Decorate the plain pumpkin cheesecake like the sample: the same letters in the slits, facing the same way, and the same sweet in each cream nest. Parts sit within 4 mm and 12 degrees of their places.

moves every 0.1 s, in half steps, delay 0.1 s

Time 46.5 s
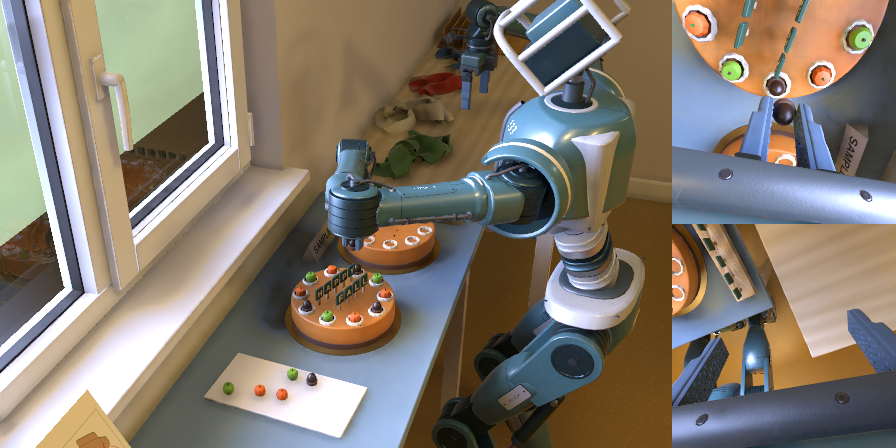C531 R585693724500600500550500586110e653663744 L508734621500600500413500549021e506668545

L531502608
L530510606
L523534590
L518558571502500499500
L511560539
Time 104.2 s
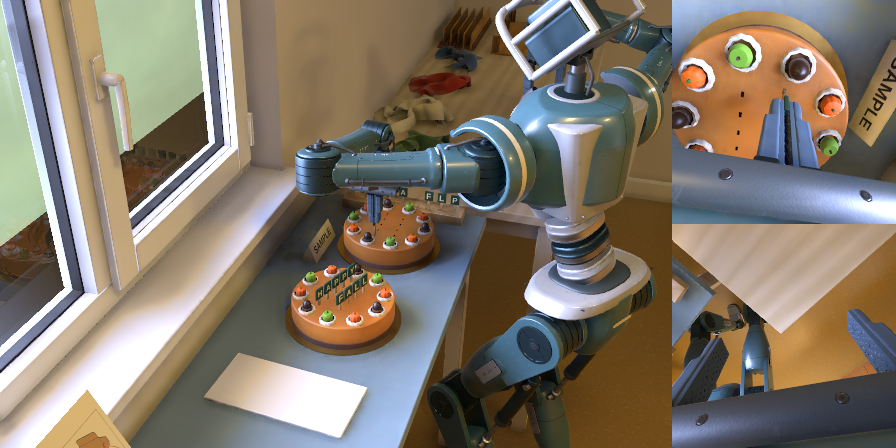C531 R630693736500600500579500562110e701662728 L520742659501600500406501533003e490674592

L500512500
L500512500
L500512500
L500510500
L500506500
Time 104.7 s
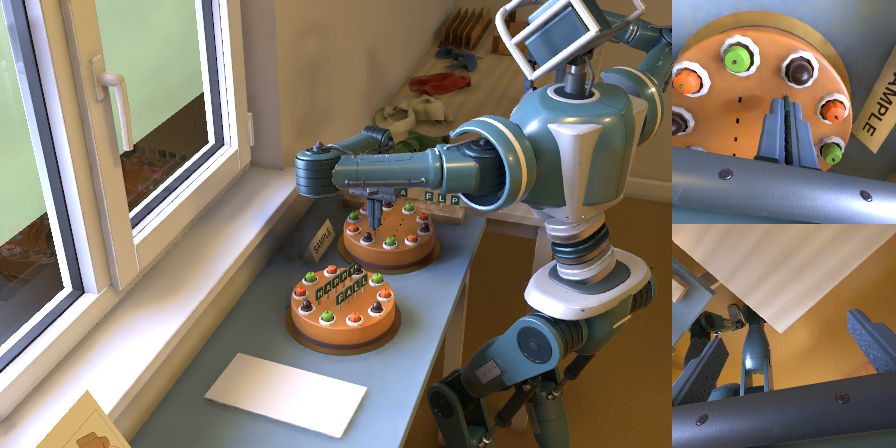C531 R630693736500600500579500562110e701662728 L520746659501600500406501534003e490675592

hold
hold
L500502500501500501512
hold
hold
hold
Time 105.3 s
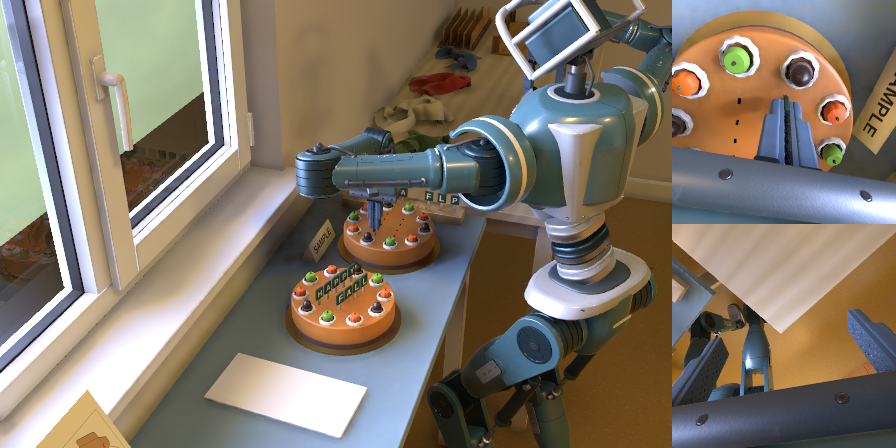C531 R630693736500600500579500562110e701662728 L520746659500600500406500534003e490675592

hold
hold
hold
hold
L500492503
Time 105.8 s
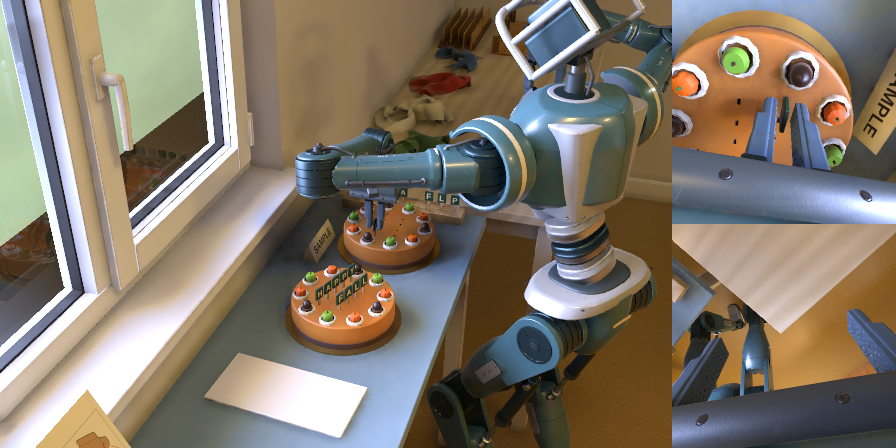C531 R630693736500600500579500562110e701662728 L520746659500600500406500533015e490675592

L503476506
L507464519500504500503
L515458536500514500500
L520462553500528500500
L523474558499544501500
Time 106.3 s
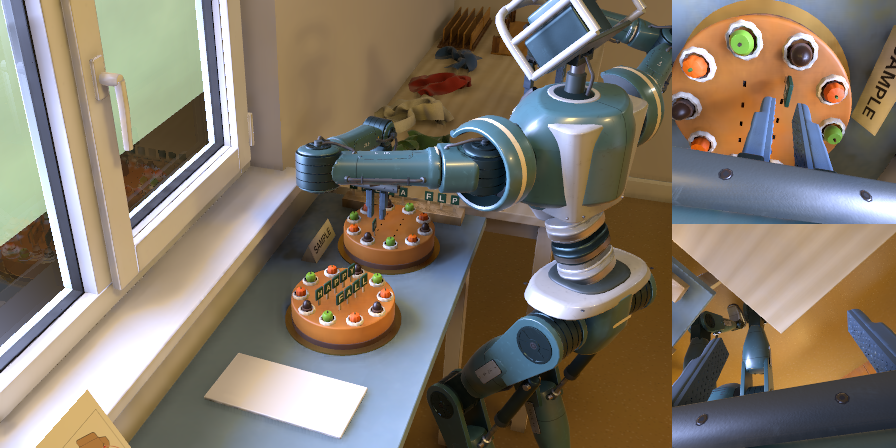C531 R630693736500600500579500562110e701662728 L522740663500600501407500538018e490673596

L526484561500554500500
L524492560500556500500e513492568
L524496560500556500500e514494564
L524498563500556500500e518494565
L524500563500556500500
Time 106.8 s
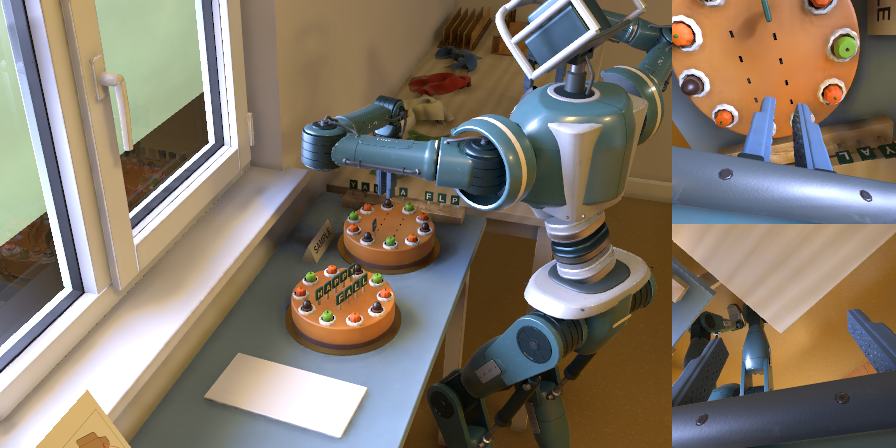C531 R630693736500600500579500562110e701661728 L528735679500600500435500576018e493671614

L523500561501556501500
L526500561501558501500
L526502561500556500500
L524506560500556500500
L521510560503556500500
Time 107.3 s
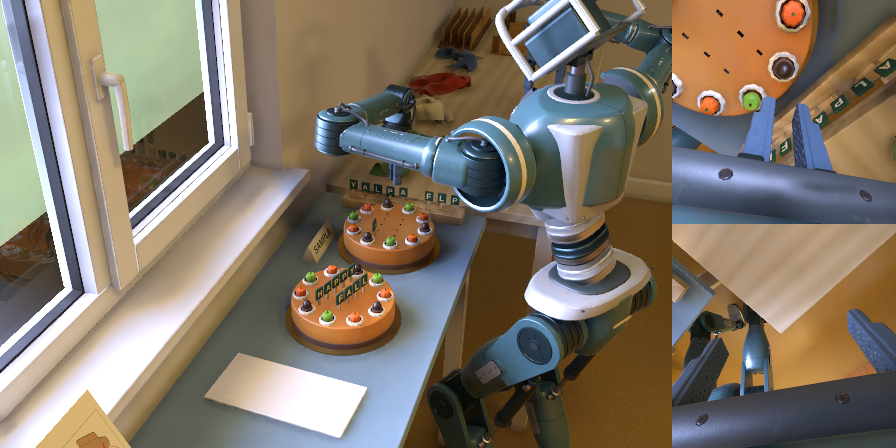C531 R630693736500600500579500562110e701662728 L535736696500600499482500598018e500671631

L521520557503554500500
L522532551500554500500
L516540540500544500500
L509540524501524501500
L503530511501508501500
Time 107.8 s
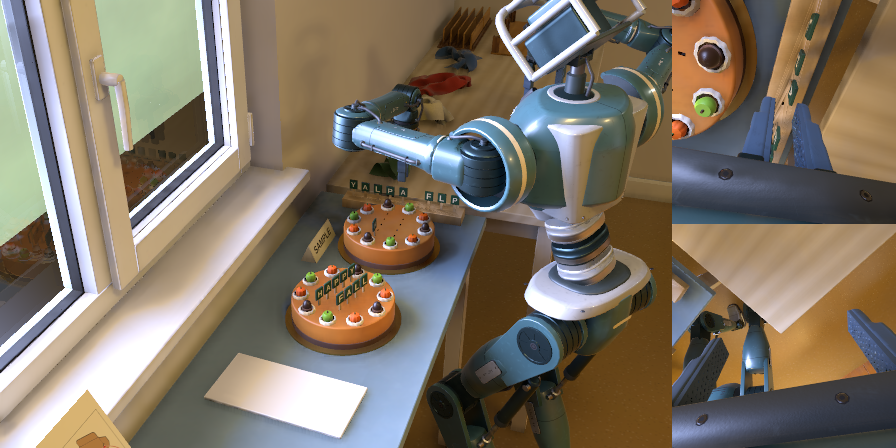C531 R630693736500600500579500562110e701662728 L540742710500600499530500595018e508676644

hold
hold
hold
hold
L499516499
L500532497
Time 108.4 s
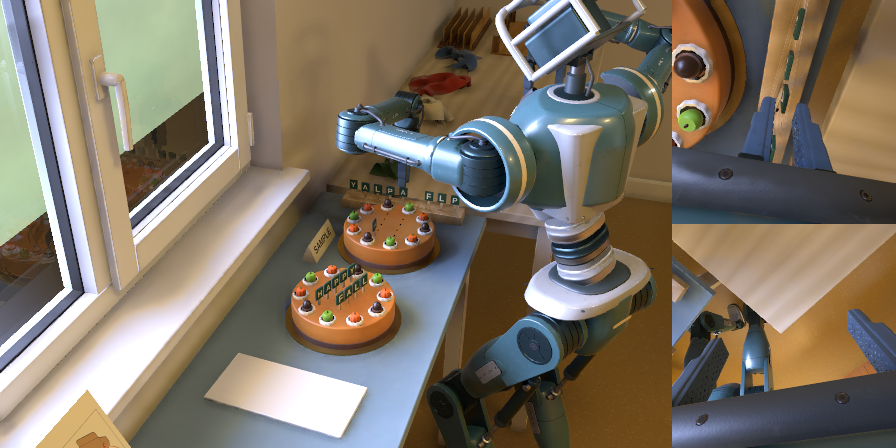C531 R630693736500600500579500562110e701662728 L541746712500600500534500594018e509678645

L500536497
L500530500
hold
L500504500501500499482
hold
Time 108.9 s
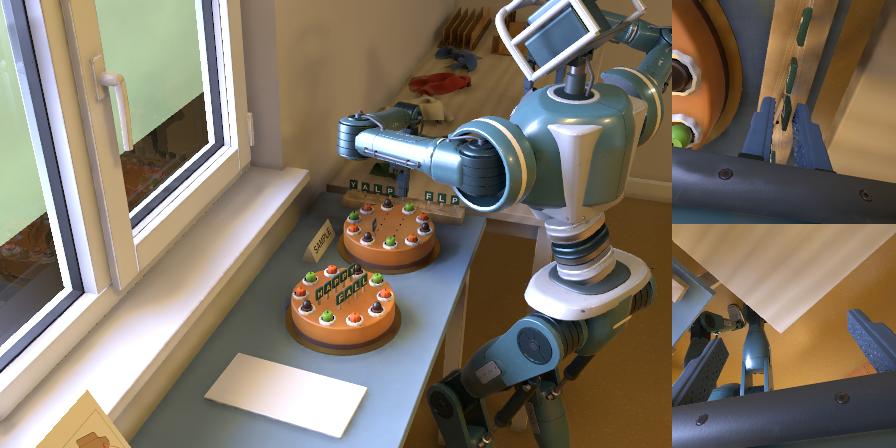C531 R630693736500600500579500562110e701662728 L541753711500600500534500594018e510682645

hold
hold
L500498500
L500484500
L500466500
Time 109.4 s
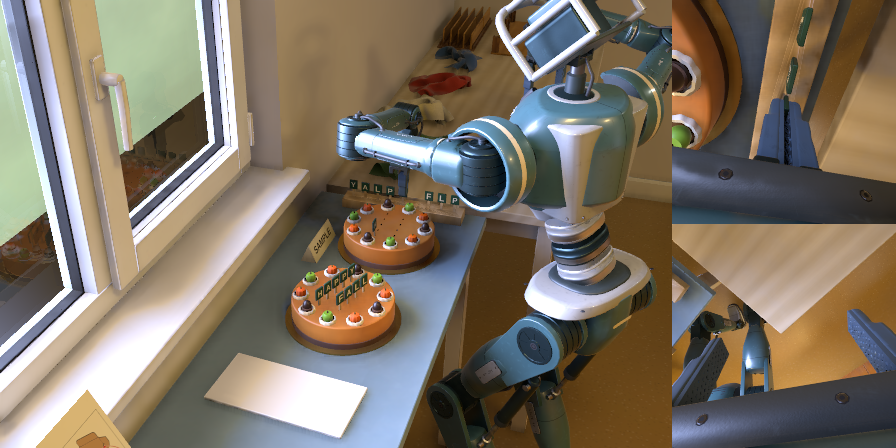C531 R630693736500600500579500562110e701662728 L541753711500600501534499594003e509681645

L500446497500492500500
L499430496499482501500
L496420490497466500500
L492416480499450499500
L485424461500442500500
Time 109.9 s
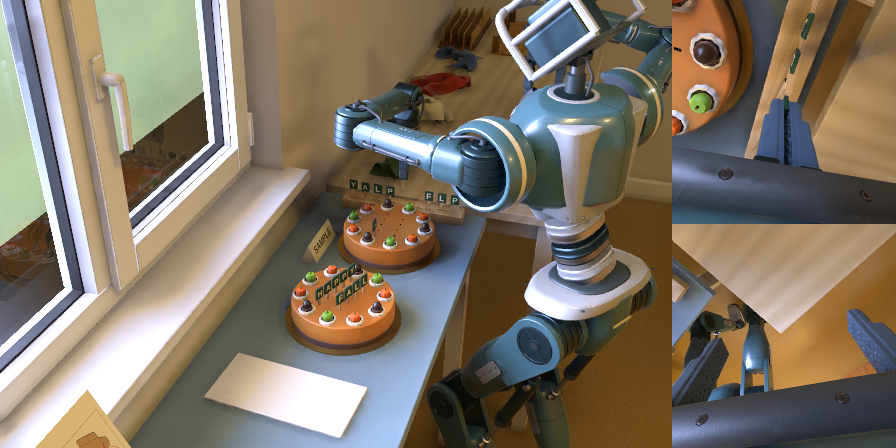C531 R630693736500600500579500562110e701662728 L540738710500600500520500598003e508674644

L480436447500442500500e470460454
L475452436499442499500e465464440
L471468426499442499500
L468486420499440499500
L468496417499440499500
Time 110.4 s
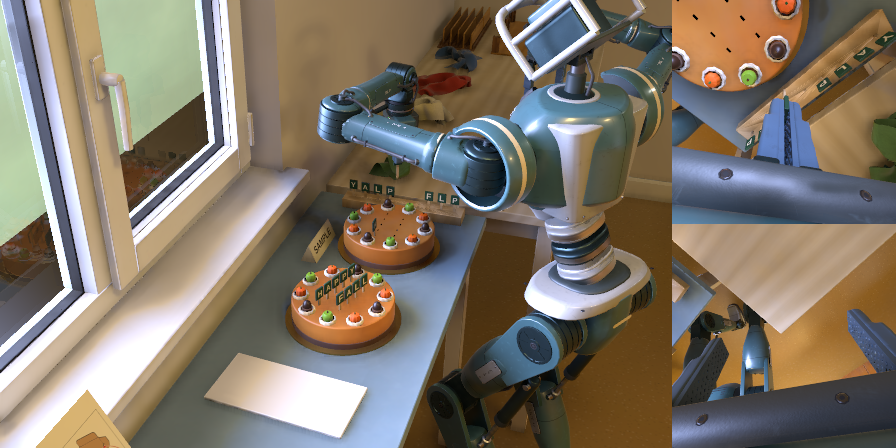C531 R630693736500600500579500562110e701662728 L534722695500600500467500594003e499664629

L468500417499442499500
L466504419500442500500
L468518423499440501500
L472536430497442500500
L480556447499446499500
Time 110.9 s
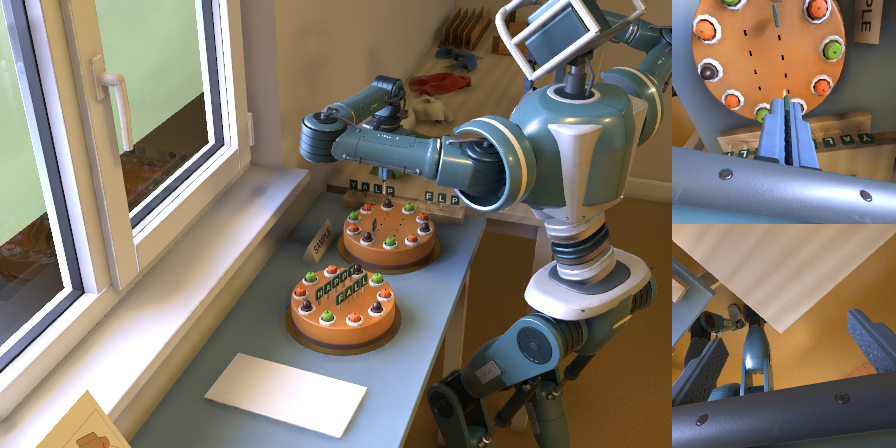C531 R630693736500600500579500562110e701662728 L526723673500600501422499562003e492665607

L485570464500452500500
L492562483500470500500
L497546494500488500500
L500524500
hold
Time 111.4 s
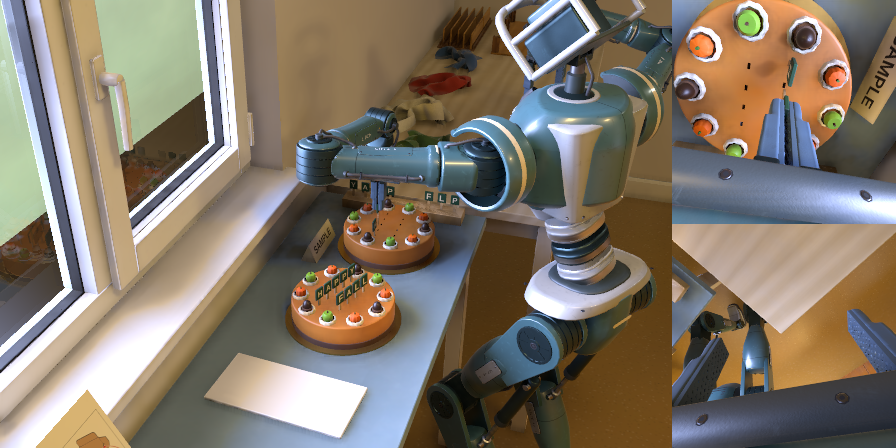C531 R630693736500600500579500562110e701662728 L523738665500600500405500532003e490672598

hold
hold
L500500500e500494500
L499504499e500494500
L499506499
L499510501
